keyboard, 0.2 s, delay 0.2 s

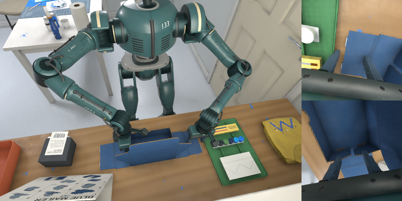R -106 762 336, 2 100 -3, 15 -4 -99, 55. L 222 821 391, -7 100 -1, -98 -7 -17, 60. Base. Camera 1576, 0 79 62, 100 0 0

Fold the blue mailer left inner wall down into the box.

L> a3 r2 s1 x1
